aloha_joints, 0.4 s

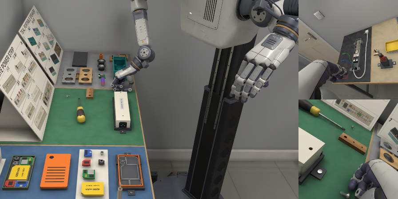R joints -27 69 -55 113 -44 -56 141, 206 -365 -3, 13 12 -98, 86 -50 5, 10, tips 17 29 106, 18 65 107, 6 43 74, -10 40 66, -21 39 60. L joints -9 75 41 120 78 -89 19, 428 455 466, 0 0 -100, -100 0 0, 96, tips 15 12 123, 21 -106 124, 4 -106 125, -13 -107 122, -28 -104 102. Torso joints 879. Base. Camera 1131 881 846, -58 -65 -49, -78 62 10
[-0.164, 1.307, 0.710, 2.086, 1.356, -1.558, 0.334, 1.00, 0.015, 0.012, 0.123, 0.021, -0.106, 0.124, 0.004, -0.106, 0.125, -0.013, -0.107, 0.122, -0.028, -0.104, 0.102, -0.470, 1.206, -0.967, 1.968, -0.770, -0.971, 2.469, 0.10, 0.017, 0.029, 0.106, 0.018, 0.065, 0.107, 0.006, 0.043, 0.074, -0.010, 0.040, 0.066, -0.021, 0.039, 0.060, 0.879, 0.000, 0.000, 0.000]

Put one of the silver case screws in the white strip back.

[-0.164, 1.310, 0.708, 2.086, 1.357, -1.557, 0.335, 1.00, 0.015, 0.012, 0.123, 0.021, -0.106, 0.124, 0.004, -0.106, 0.125, -0.013, -0.107, 0.122, -0.028, -0.104, 0.102, -0.469, 1.204, -0.967, 1.965, -0.771, -0.969, 2.469, 0.02, 0.017, 0.034, 0.106, 0.018, 0.057, 0.108, 0.006, 0.043, 0.075, -0.010, 0.040, 0.067, -0.021, 0.039, 0.059, 0.879, 0.000, 0.000, 0.000]
